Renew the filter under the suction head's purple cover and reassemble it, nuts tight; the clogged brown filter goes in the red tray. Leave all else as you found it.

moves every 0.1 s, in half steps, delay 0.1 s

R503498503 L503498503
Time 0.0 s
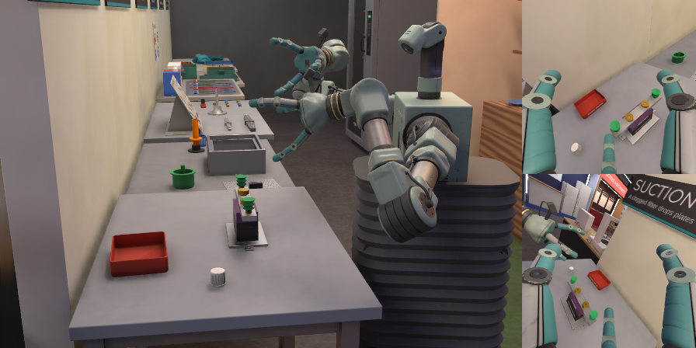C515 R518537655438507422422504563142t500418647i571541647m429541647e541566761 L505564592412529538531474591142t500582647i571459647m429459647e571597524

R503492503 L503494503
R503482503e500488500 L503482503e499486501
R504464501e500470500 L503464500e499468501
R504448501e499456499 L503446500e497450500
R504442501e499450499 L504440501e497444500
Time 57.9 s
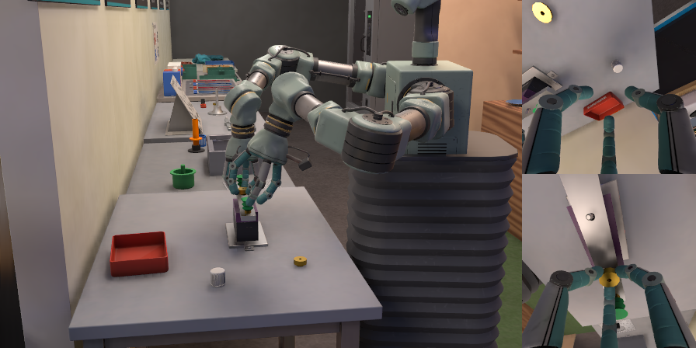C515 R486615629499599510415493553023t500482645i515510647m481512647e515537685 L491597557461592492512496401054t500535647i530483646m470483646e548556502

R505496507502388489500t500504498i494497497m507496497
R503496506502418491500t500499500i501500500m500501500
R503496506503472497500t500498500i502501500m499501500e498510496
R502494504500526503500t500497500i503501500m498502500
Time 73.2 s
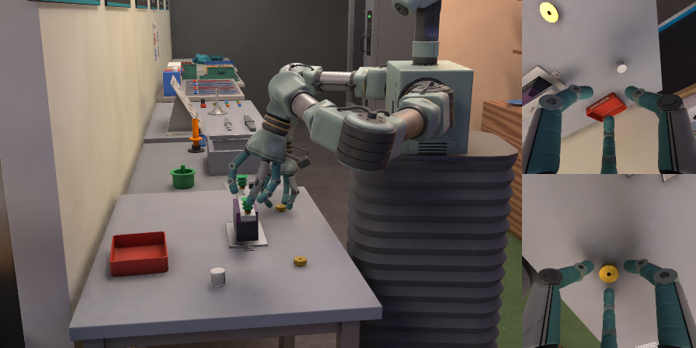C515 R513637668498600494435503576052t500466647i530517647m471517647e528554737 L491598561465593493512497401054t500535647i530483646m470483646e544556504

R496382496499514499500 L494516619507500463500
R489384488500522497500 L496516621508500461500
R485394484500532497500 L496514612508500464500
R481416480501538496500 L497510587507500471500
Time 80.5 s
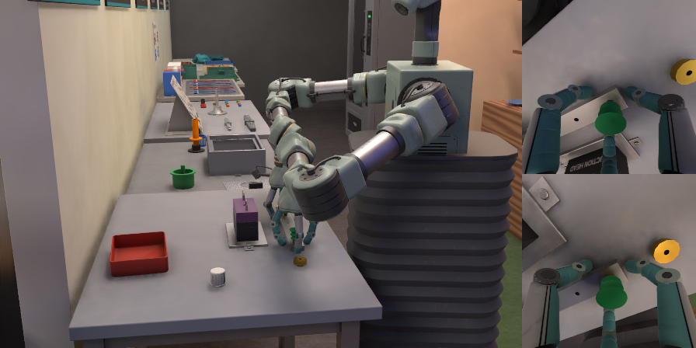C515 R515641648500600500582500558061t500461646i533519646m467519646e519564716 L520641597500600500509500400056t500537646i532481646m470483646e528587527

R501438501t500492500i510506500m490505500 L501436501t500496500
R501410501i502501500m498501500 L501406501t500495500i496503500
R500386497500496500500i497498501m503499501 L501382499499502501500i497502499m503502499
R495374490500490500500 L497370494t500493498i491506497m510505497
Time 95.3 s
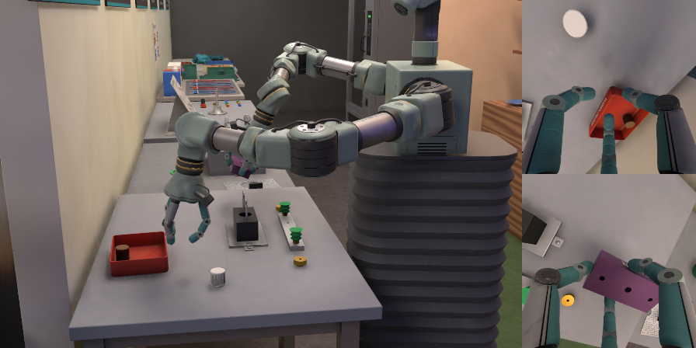C515 R484612673459591498489498599058t500466646i534520647m468520647e531538738 L457621557485599500460493409046t500531646i527484646m473484647e528563519

L599508441502500474500
L573516458501500482500
L547520475499500489500
Rt500507498i479494494m521494493 L522514490
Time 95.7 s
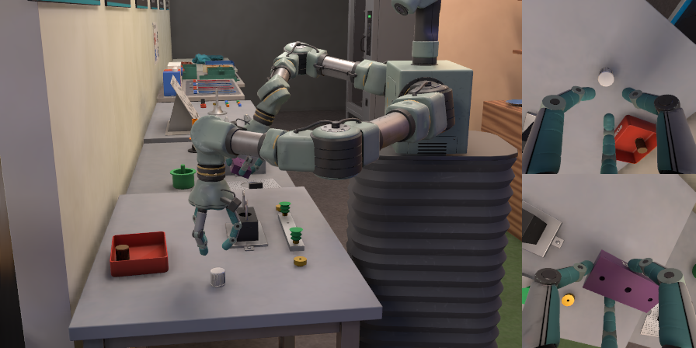C515 R484612673459591498489498599058t500466646i534520647m468520647e531538738 L473623547498600500460500409046t500531646i527484646m473484647e536563511

hold
hold
hold
hold
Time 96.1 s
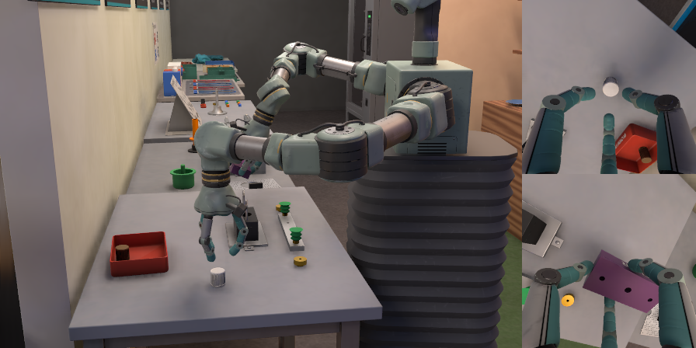C515 R484612673459591498489498599058t500466646i534520647m467520647e531538738 L474625546500600500460500409046t500531646i527484646m473484647e536563511

L501510499
L500526497
L499546499
L499556499t500497500i497502500m504502500
L500550500t500496500i496503500
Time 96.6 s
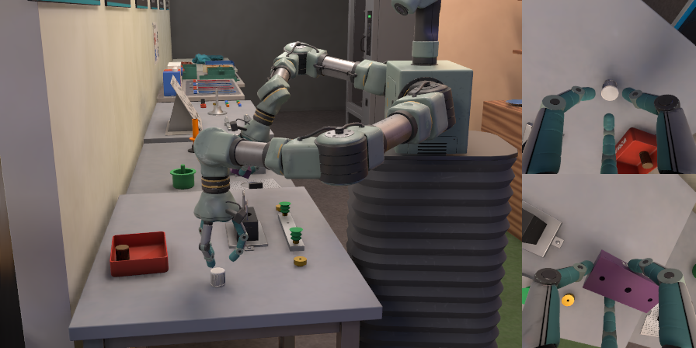C515 R484612673459591498489498599058t500466646i534520647m467520647e531538738 L474629546500600500460500408046t500531646i527484646m473484647e536565511

L501534501m504503500
L503516503t500496500i496502500m504503500
Lt500496500i496502500m504503500
Lt500496500i496502500m504502500
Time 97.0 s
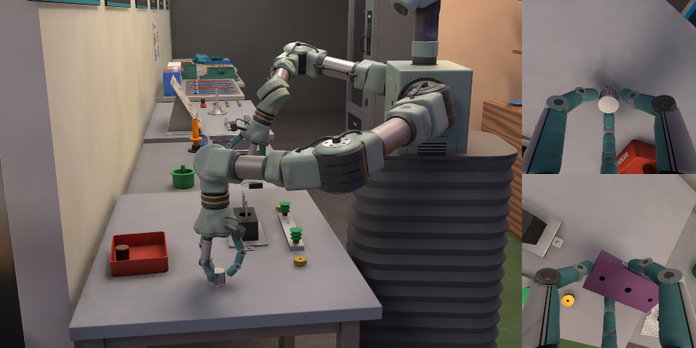C515 R484612673459591498489498599058t500466646i534520647m467520647e531538738 L474637546500600500460500409036t500526646i523487646m478487647e536569512

L501496501t500496500i496502500m505502500
Lt500496500i496502500m505502500
L501494501t500496498i494503497m506504497
L503486503t500488495i483510491m517510491
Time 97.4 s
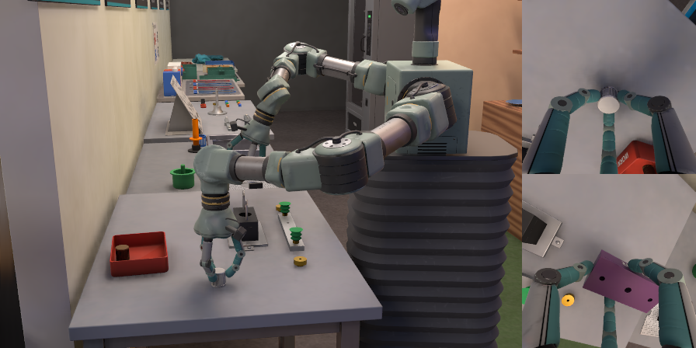C515 R484612673459591498489498599058t500466646i534520647m467520647e531538738 L474637546500600500460500409029t500522647i520488647m481489647e536569512

L503472503t500480489i474515483m526516482
L501444501t500478489i472516482m528516481
L503418503i473515482
L505390507t500479489
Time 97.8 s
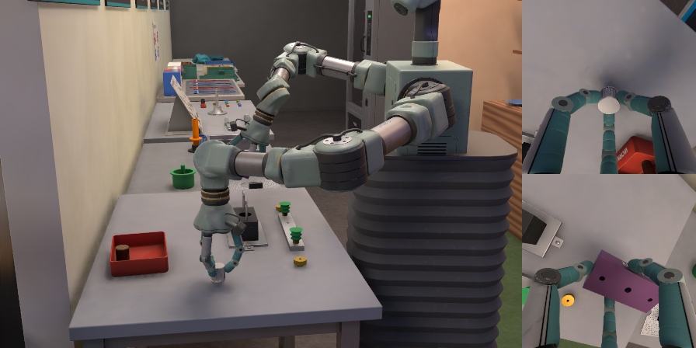C515 R484612673459591498489498599058t500466646i534520647m467520647e531538738 L474633546500600500460500408026t500521646i518490646m482490646e536567512

L506374514i474515483
L509372532
L511382556
L518414587
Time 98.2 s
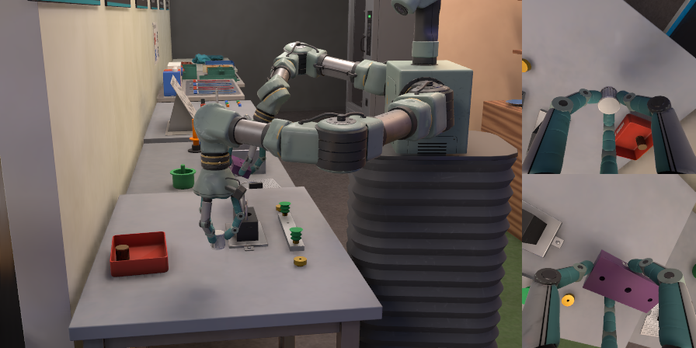C515 R484612673459591498489498599058t500466646i534520647m467520647e531538738 L474613548499600500460500408025t500521646i518490646m482490646e535557511

L522446612
L526474626
L528488633
L528494633
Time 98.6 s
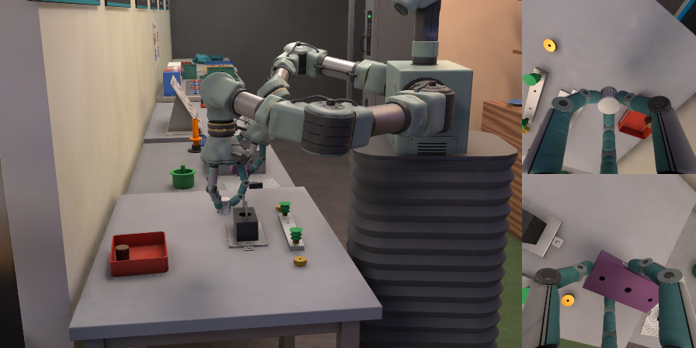C515 R484612673459591498489498599058t500466646i534520647m467520647e531538738 L478601568500600500460499409025t500521646i518490646m482490646e526552520

L529498635
L528498633
L529498635
L528498633
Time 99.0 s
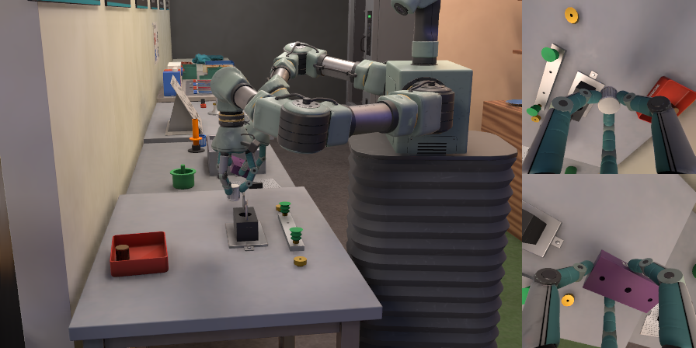C515 R484612673459591498489498599058t500466646i534520647m467520647e531538738 L482601589500600500460499409025t500521646i518490646m482490646e519554530

L528504630
L523530615
L520558591
L513578555
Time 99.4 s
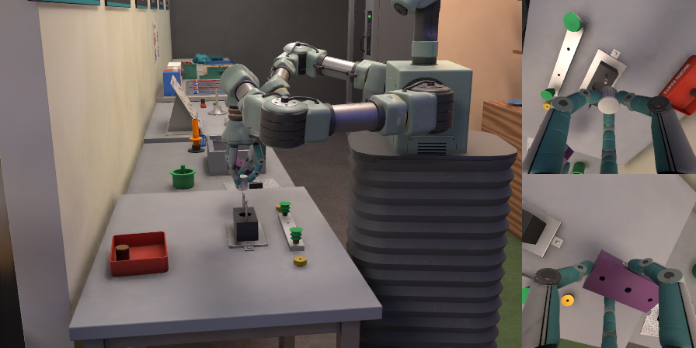C515 R484612674459591498489498599058t500466646i534520647m467520647e531538738 L486603612500600499460499409025t500521646i518490646m482490646e510556547

L508580524
L503566503
L504548498
L501524499m527517481
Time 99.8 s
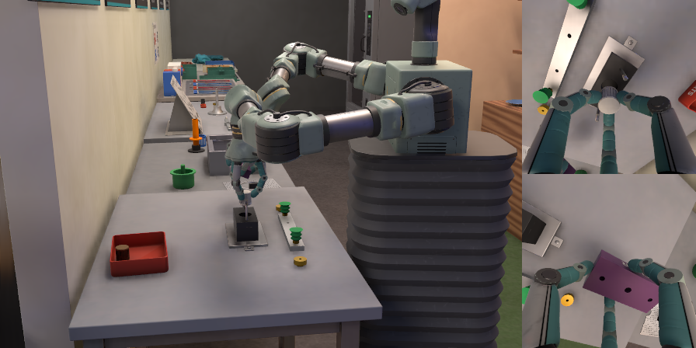C515 R484612674459591498489498599058t500466646i534520647m467520647e531538738 L488617619500600500460500408025t500521646i518490646m483490646e509565553

hold
hold
hold
hold
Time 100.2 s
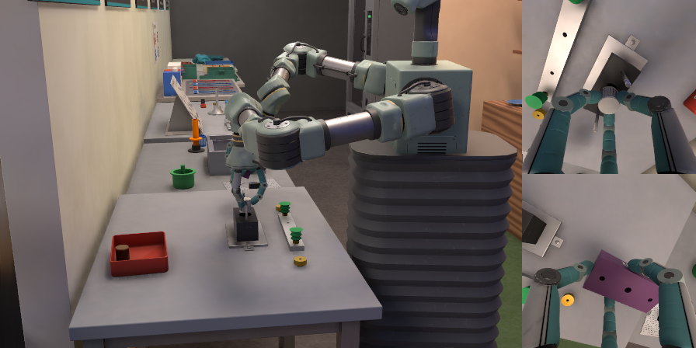C515 R484612674459591498489498599058t500466646i534520647m467520647e531538738 L487620619500600500460500409025t500521646i518490646m482490646e509568552

hold
L501498499
hold
L501498499
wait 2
L503504500
L503510500
L503514500
L503516500
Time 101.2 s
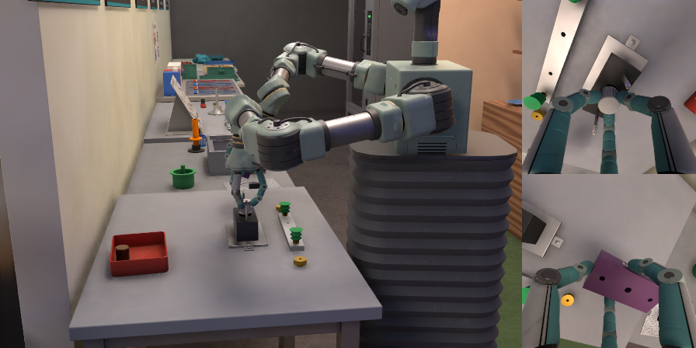C515 R484612674459591498489498599058t500466646i534520647m467520647e531538738 L487622619500600500460500409025t500521646i518490646m482490646e510569552

L503518500
L503518500
L501518499
L501520499
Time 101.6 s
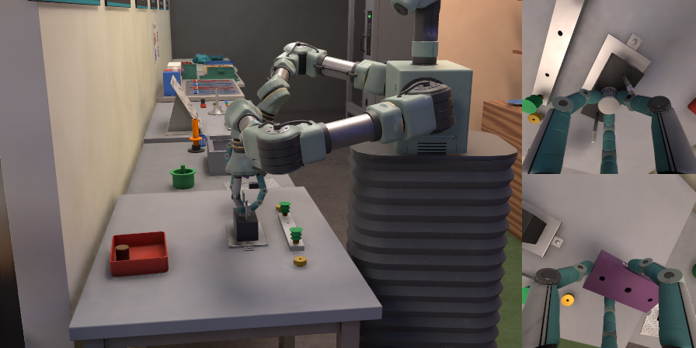C515 R484612674459591498489498599058t500466646i534520647m467520647e531538738 L487625619500600500460500408025t500521645i518490645m482490646e510571552

L501522499
L503522500
L503518500
hold
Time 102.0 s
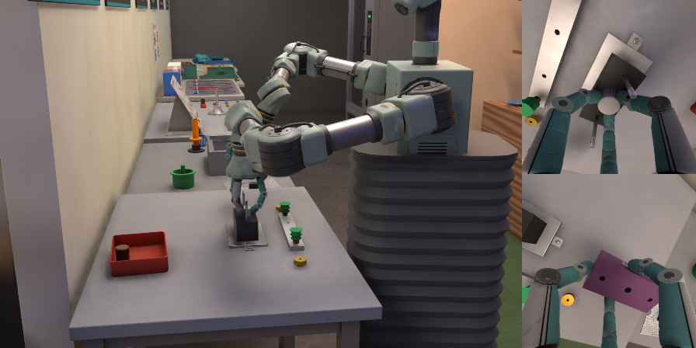C515 R484612674459591498489498599058t500466646i534520647m467520647e531538738 L487626619499600500460500408025t500521645i518490645m483490646e510572552

Lm527515482
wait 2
L503510497
L503506497
L503500500
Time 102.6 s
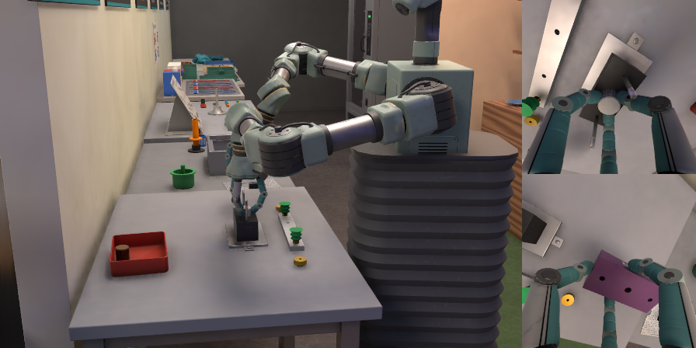C515 R484612674459591498489498599058t500466646i534520647m467520647e531538738 L487626619499600500460500408025t500521645i518490645m483490645e510572553

L503496500
Rt500506499i479494494
hold
hold
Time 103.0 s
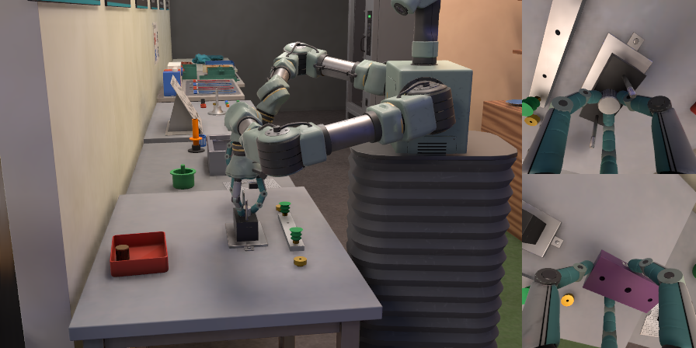C515 R484612674459591498489498599059t500466646i534520647m467520647e531538738 L487626619500600500460500408025t500521645i518490645m483490646e510571553

Lt500489496i486508493m514508493
L503498500t500499500i499500500m501500500
Lt500501500i501499500m499499500
Lt500502500i502499500m498499500
Lt500503499i503499499m498499499
Lt500507500i506497500m494496500
Lt500507500i506496500m493496500
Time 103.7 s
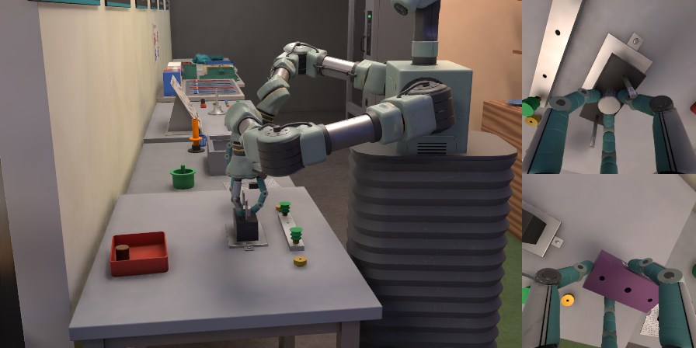C515 R484612674459591498489498599059t500466646i534520647m467520647e531538738 L487626619500600500460500409031t500524646i521488646m480488646e510571553

Lt500504501i504497501
L503492500t500506501i506496501m494497501
L503480500
R504490498 L501454499
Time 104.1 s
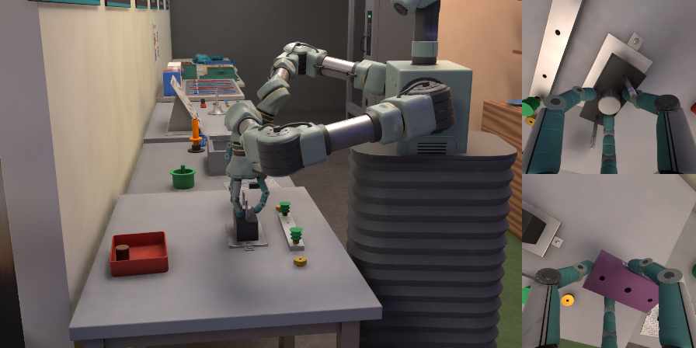C515 R484612674459591498489498599059t500466646i534520647m467520647e531538738 L487626619500600500460500408049t500533647i528484646m472484646e510571553

R503478497 L501426499m498499500e493460502
R503462481501500499500 L502400491e493444499
R505446456501500493500 L506388478500496503500
R508446423502500486500 L507396450499488510500
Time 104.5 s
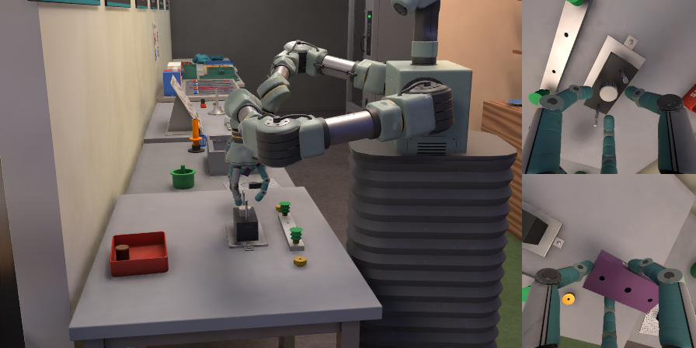C515 R484610673459591498489498599059t500466646i534520647m467520647e531536738 L487615619500600500460500409054t500535647i530483647m470483647e509565552

R509460395502500480500 L509420416498480517500
R509478374502500477500 L512450389497474521500
R511490366502500474500 L512474373498470523500
R511496366502500474500 L513486369498470526500
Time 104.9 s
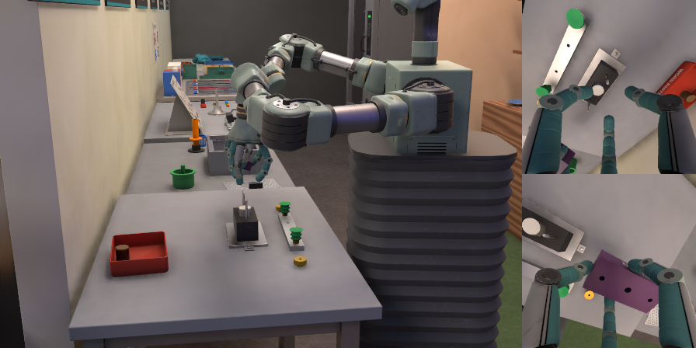C515 R485603657469595499489498599059t500466646i534520647m467520647e524530723 L488600607491600498469496405054t500535647i530483647m470483647e513555541

R511496369502500474500 L515492370498470526500
R511496369502500474500 L515494373501470525500
R511496372502500474500 L515492373501470525500
R511506378502500477500 L514492378501472525500
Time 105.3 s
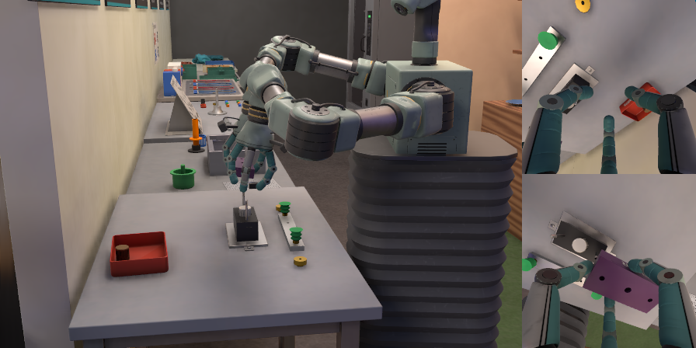C515 R487603630487599500489498599059t500466646i534520647m467520647e517532692 L490599580474597495491493401054t500535647i530483647m470483647e530556516

R509518392502500480500 L513492388503474524500
R509530419501500484500 L513494409504478520500
R505534456 L508494437502484515500
R502526486 L505496464
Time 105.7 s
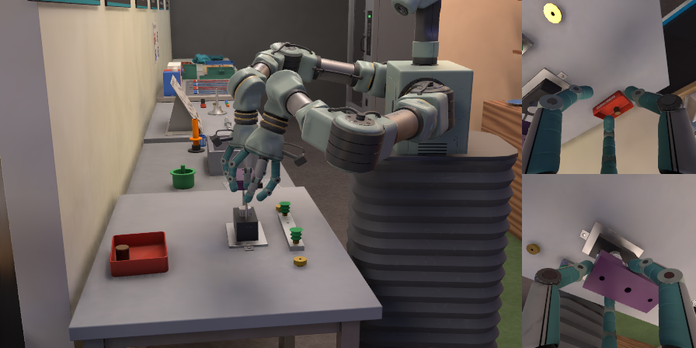C515 R489607611500600502489498599059t500466646i534520647m467520647e516537675 L491598560462592492507495400054t500535647i530483647m470483647e546557503

R501514501 L504496487499496504500
hold
hold
hold
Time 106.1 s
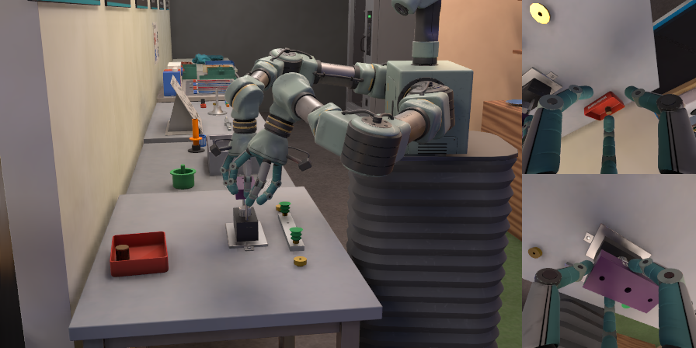C515 R488610611500600501489499599059t500466646i534520647m467520647e516539674 L491597557460591491510495401054t500535647i530483647m470483647e548557502

hold
hold
hold
R503496506 L502496507
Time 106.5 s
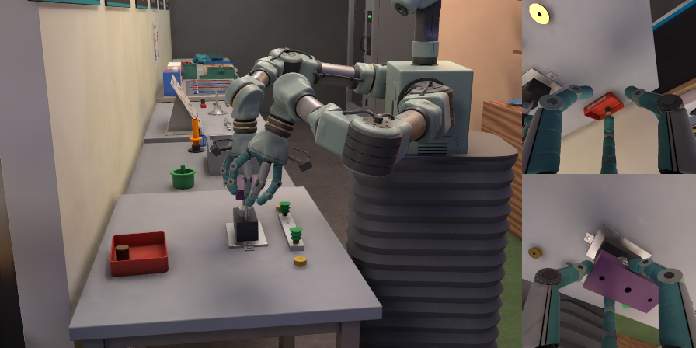C515 R489610610500600501489499599059t500466646i534520647m467520647e516539674 L492598557460591491510495401054t500535647i530483647m470483647e548557502

hold
R503496506
hold
hold
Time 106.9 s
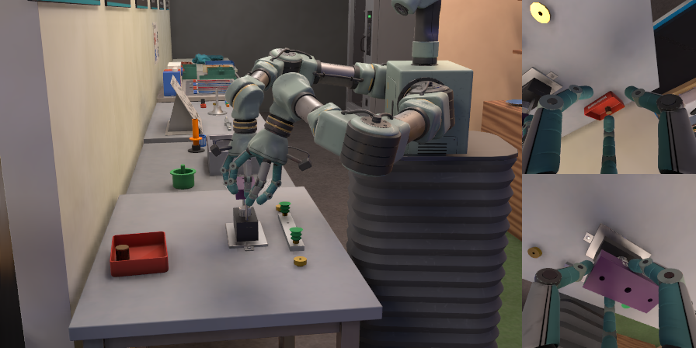C515 R488610611500600501489499599059t500466646i534520647m467520647e516539675 L491598558460591491510495401054t500535647i530483647m470483647e547557502

hold
R503502503
R503508503t500506498
R503510503
R503510503
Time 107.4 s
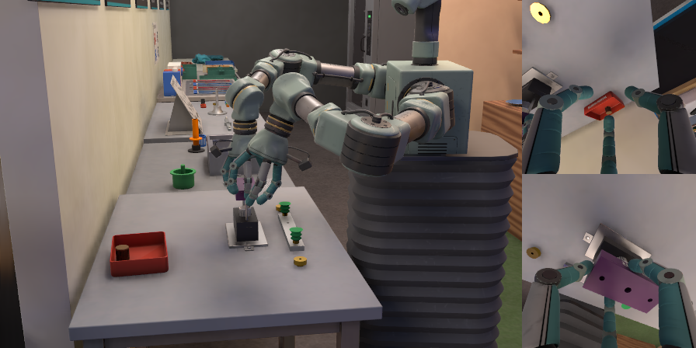C515 R488611611500600501489499599059t500466646i534520647m467520647e516539675 L491598558460591491510495401054t500535647i530483647m470483647e547557502

hold
hold
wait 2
R503504503
R503512503
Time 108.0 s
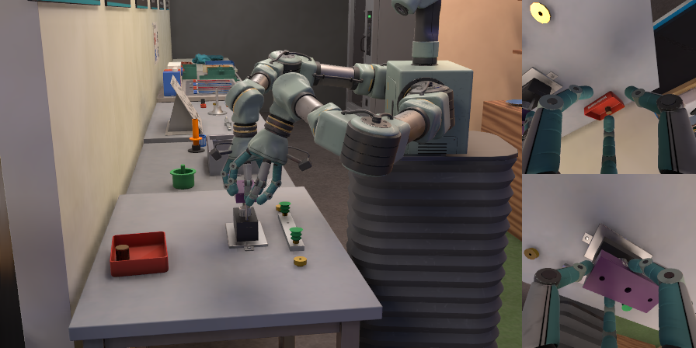C515 R488612611500600501489499599059t500466646i534520647m467520647e516540675 L491598558460591491510495401054t500535647i530483647m470483647e547557502

R503516503
R503514503
hold
R504502501
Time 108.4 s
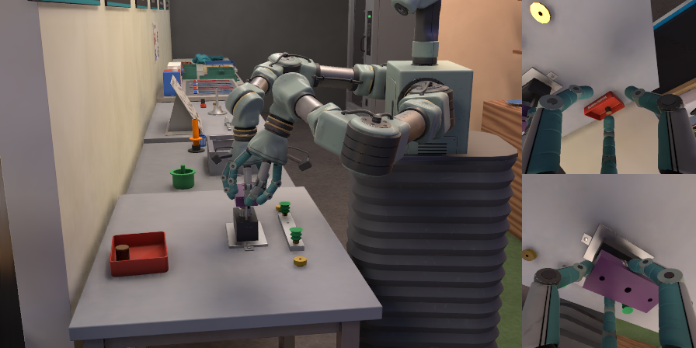C515 R488615611500600501489499599059t500466646i534520647m467520647e516542675 L491598558460591491510495401054t500535647i530483647m470483647e547557502

hold
hold
hold
R503504503
R503514503
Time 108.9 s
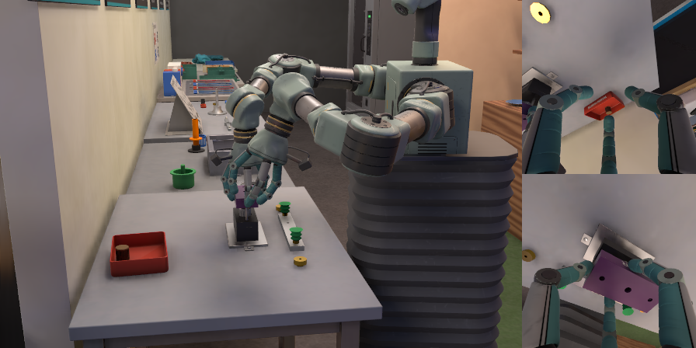C515 R489616611500600501489499599059t500466646i534520647m467520647e516543674 L491598558460591491510495401054t500535647i530483647m470483647e547557502

R503526503
R501534501501500499500
R501534501
R503530503t500505499i485495496m515495496
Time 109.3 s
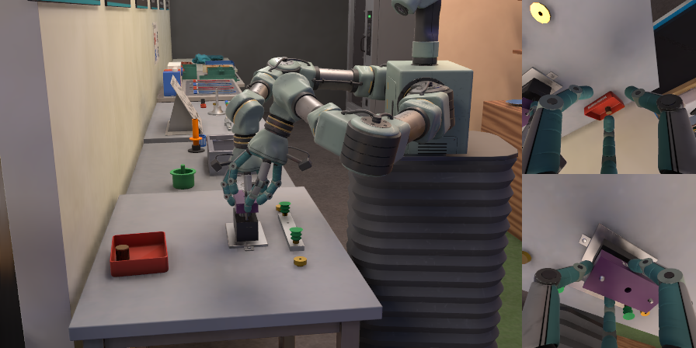C515 R488620611500600501489499599059t500466646i534520647m467520646e515545674 L491598558460591491510495401054t500535647i530483647m470483647e547557502

R503520503t500502500i494498499m506499499
R503514503t500499500i501500500m499500500
R503506503t500498500i502501500m498501500
Rt500497500i502502500m498502500
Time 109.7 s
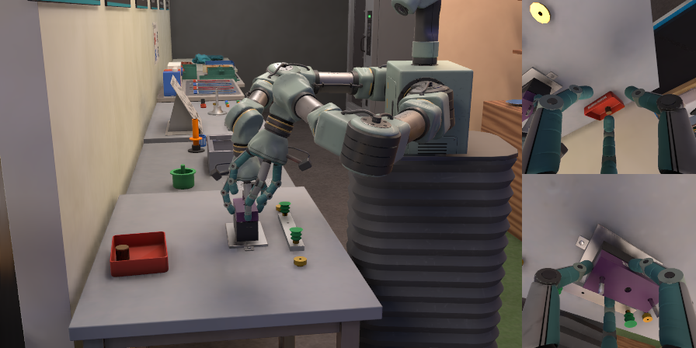C515 R488625611501600502489498599061t500465646i535521647m466521647e515549673 L491598558460591491510495401054t500535647i530483647m470483647e547557502

Rt500496500i503502500m497502500
Rt500488500i508505500m492505500
Ri507503500m493503500
Ri504501500
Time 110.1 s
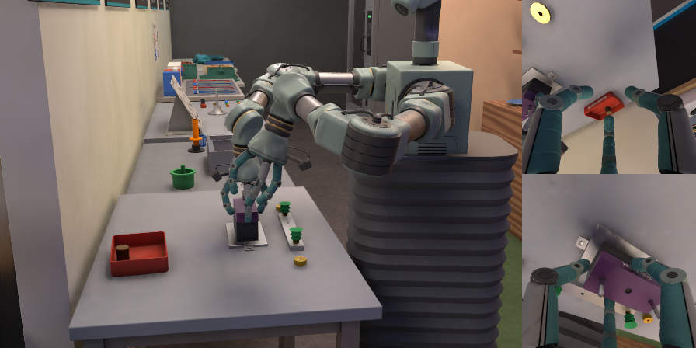C515 R488625611501600502489498599071t500459646i539523647m462523647e515549673 L491598558460591491510495401054t500535647i530483647m470483647e547557502

Rt500497500
R503488503
R503474503t500502500i499499500m501499500
R503446503t500511500i491495500m509495500
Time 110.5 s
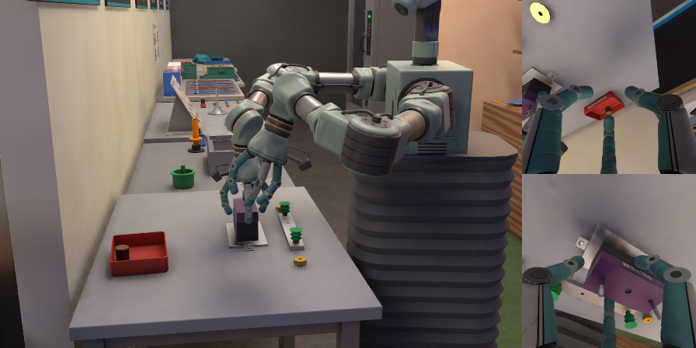C515 R489625611501600502489498599082t500451646i543524647m458525647e515548673 L491598558460591491510495401054t500535647i530483647m470483647e547557502

R503418503t500512500i490494500m510494500
R512412516501510501500t500510500i489494500m510494500e505448518 L508500510500500497500
R527426533500526500500t500503499i495498499m504497499e500460538 L515502519503500494500
R536454549500538500500t500501500i499500500m501499500 L529506542504500487500
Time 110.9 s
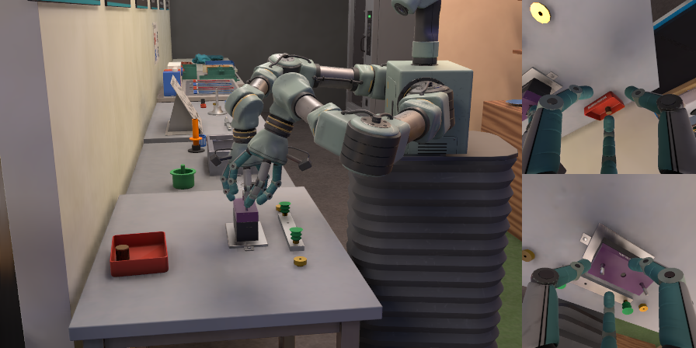C515 R489612612500600502492498600058t500464647i533519647m468519647e516539677 L492598558461592491510495401054t500535647i530483647m470483647e546557503

R540472558499544501500t500503500i496498499m504498499 L546512566503500481500
R541486559499546501500t500508498i490494497m510494497 L561518588504500474500
R542492557500548500500t500501500i499499500m501499500 L571522600506500470500
R544496556500548500500m498501501 L574522605507500469500
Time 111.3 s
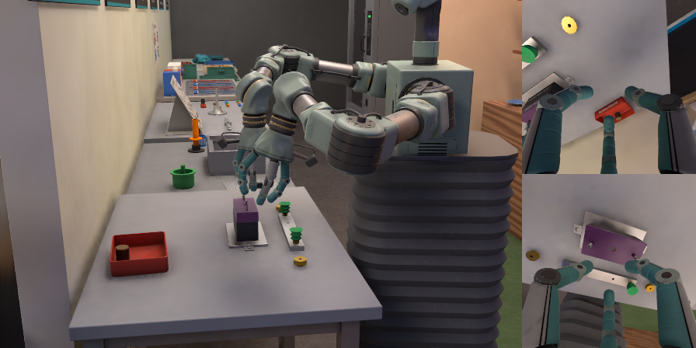C515 R495608620500600501515499599050t500467646i528516646m472516646e515537687 L499600568470595493510496401054t500535647i530483647m470483647e540558507

R544498556500546500500 L576524607508500467500
R545498557500546500500 L573538601507500469500
R544498559500546500500 L568556594507500471500
R544500559500546500500 L553576572505500477500
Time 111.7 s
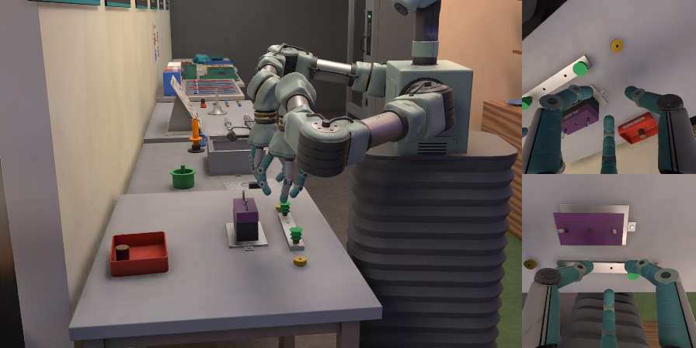C515 R503607631500600501546499589053t500466646i530517646m470517646e516537701 L513607588491600498509499400054t500535647i530483647m470483647e524566524

R542502557500546500500 L536590549503500484500
R544512556500546500500 L520584526
R542528555500546500500 L512564511
R538554548499540499500 L504536504
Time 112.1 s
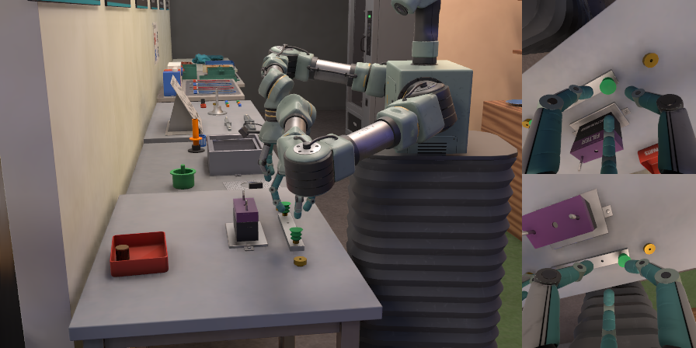C515 R511609642500600501569500572053t500466646i530517646m470517646e518540711 L520622597500600500509500400054t500535647i530483647m470483647e524578528

R530576538499532499500
R520578526500520500500
R511562515
R506536505
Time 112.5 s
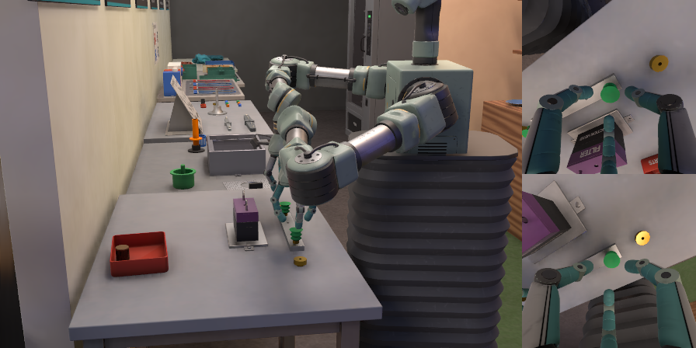C515 R515621648500600500581500558053t500466646i530517646m470517646e518550716 L520625597500600500509500400054t500535647i530483647m470483647e524579528

hold
hold
hold
R501498501
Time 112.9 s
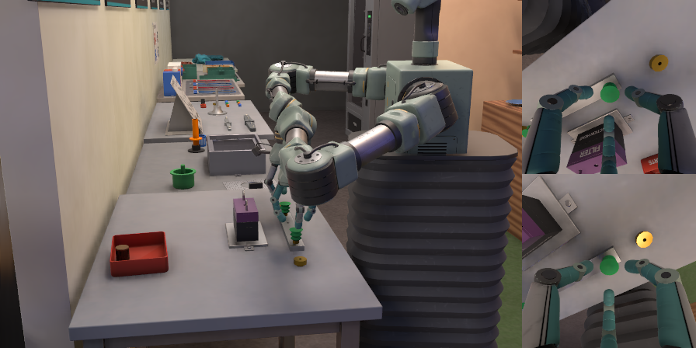C515 R515625648500600501581500558053t500466646i530517646m470517646e518551716 L520625597500600500509500400054t500535647i530483647m470483647e524579528

hold
hold
hold
R500498500
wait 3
R501508501 L503508503
